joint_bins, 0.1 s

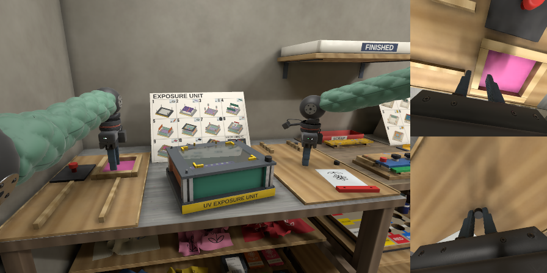R joints 34 70 -58 93 70 -69 -14, 659 -604 22, 0 0 -100, 59 -81 0, 19. L joints 50 5 -42 56 34 -93 96, 954 25 58, 0 -1 -100, 91 -41 1, 34. Torso joints 827. Base. Camera 213 161 353, 80 -54 -28, -56 -83 0

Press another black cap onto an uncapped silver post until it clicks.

129 130 129 130 129 126 129 0 128 128 128 128 128 128 128 78 128 128 128 128
